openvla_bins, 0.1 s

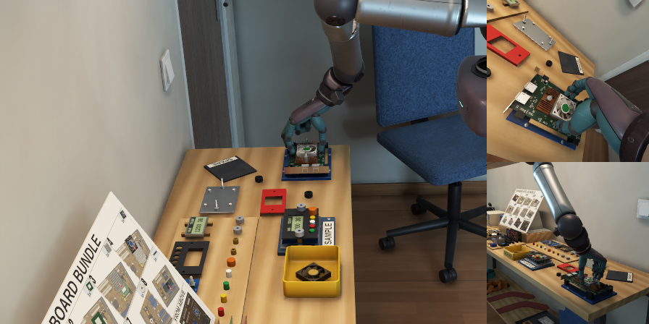R 161 -37 2046, 8 89 44, -99 2 13, 56, tips 14 10 124, 24 82 125, 6 82 125, -10 41 59, -22 40 54. Base. Camera 1756, -8 -89 -44

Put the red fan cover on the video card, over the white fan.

127 123 125 128 128 128 148 128 128 128 128 128 128 128 128 128 128 128 128 128 128 129 128 128 128
